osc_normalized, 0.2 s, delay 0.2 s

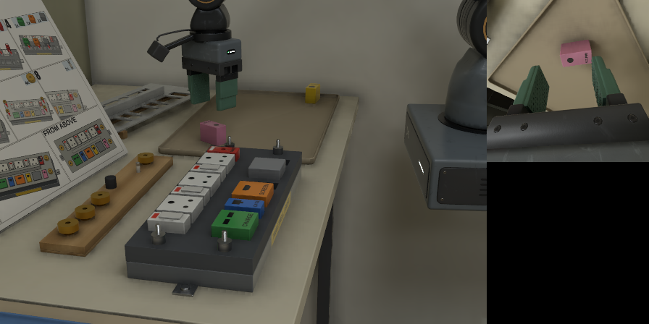R 522 10 87, -1 1 -100, 78 -63 -1, 56. Base. Camera 345 1098 381, 11 -93 -35, -99 -11 -1

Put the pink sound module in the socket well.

[0.003, -0.008, -0.040, 0.000, 0.000, 0.000, -0.19, 0.000, 0.000, 0.000]
